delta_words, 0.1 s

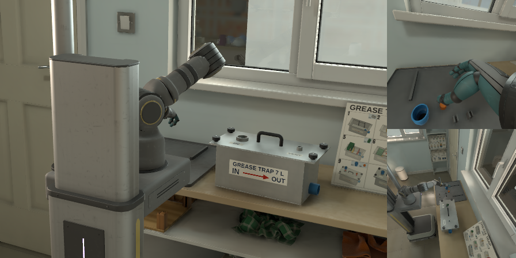R -100 545 1936, -30 78 55, 85 -4 52, 57, tips 13 4 104, 18 74 106, 4 74 105. Base. Camera 692, 1 28 96, 100 -3 0

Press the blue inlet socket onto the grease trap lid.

R left 50 down 26 away 3 tipaway 1 tipleft 3 open 1t500501500i500500500m500500500
